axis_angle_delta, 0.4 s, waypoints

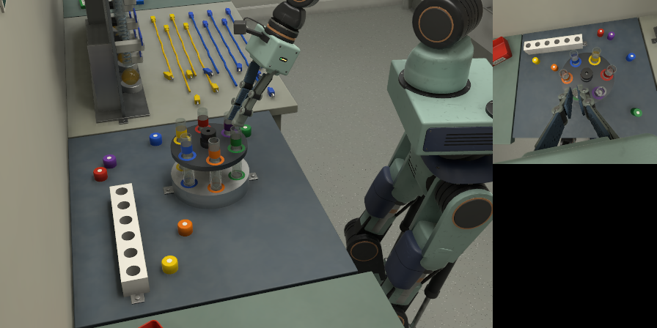R 451 63 196, 46 19 -87, 40 -92 1, 13. Camera 463 1125 853, -2 -80 -59, -100 3 -1

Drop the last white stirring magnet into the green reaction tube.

position: 0.1 0.1 -0.6; gripper: 0.0
